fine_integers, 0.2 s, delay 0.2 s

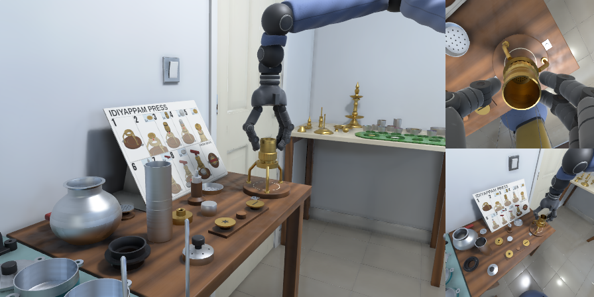R 656 -338 154, -1 0 -100, -56 -83 0, 53, tips 0 -38 176, 15 37 178, -15 37 178. Base. Camera 183 575 355, 56 -80 -21, -82 -58 1
65604,-33844,15386,30024,-9242,-121,5307,0,-3841,17619,1517,3685,17789,-1517,3748,17832,0,0,0

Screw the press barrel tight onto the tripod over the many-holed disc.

65423,-33780,15433,31367,2417,-98,4379,0,-3441,17619,1517,3185,17789,-1517,3157,17832,-5,-2,-4
